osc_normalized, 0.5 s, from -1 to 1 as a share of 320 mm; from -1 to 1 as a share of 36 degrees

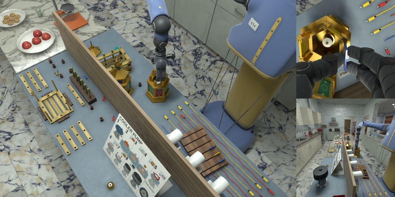R 623 -223 1050, 2 7 -100, 43 90 7, 0, tips 0 -11 176, 15 10 178, -15 10 178. Base. Camera 1185 537 2202, -30 -47 -83, -85 53 0

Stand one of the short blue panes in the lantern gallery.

[0.000, 0.000, -0.053, 0.000, 0.000, 0.000, 1.00, 0.000, 0.000, 0.000, 0.000, 0.000, 0.000, 0.000, 0.000, 0.000, 0.000, 0.000, 0.000]
